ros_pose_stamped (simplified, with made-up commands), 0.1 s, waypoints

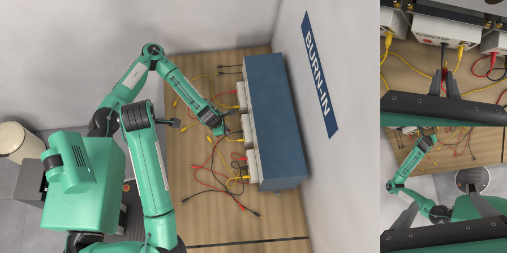R 314 147 650, -3 26 -97, 11 -96 -26, 110. L 560 369 82, 42 4 -91, 12 -99 1, 11. Base. Camera 529 -246 1611, -9 38 -92, 100 5 -8
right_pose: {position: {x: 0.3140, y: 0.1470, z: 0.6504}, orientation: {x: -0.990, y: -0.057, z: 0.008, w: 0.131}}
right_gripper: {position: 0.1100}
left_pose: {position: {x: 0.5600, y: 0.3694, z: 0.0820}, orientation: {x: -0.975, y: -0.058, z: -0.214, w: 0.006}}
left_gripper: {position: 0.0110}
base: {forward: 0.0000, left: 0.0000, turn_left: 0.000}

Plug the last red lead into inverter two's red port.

right_pose: {position: {x: 0.3142, y: 0.1465, z: 0.6501}, orientation: {x: -0.990, y: -0.057, z: 0.008, w: 0.131}}
left_pose: {position: {x: 0.5586, y: 0.4109, z: 0.0693}, orientation: {x: -0.975, y: -0.053, z: -0.215, w: 0.006}}
left_gripper: {position: 0.0000}
base: {forward: 0.0002, left: 0.0000, turn_left: -0.001}
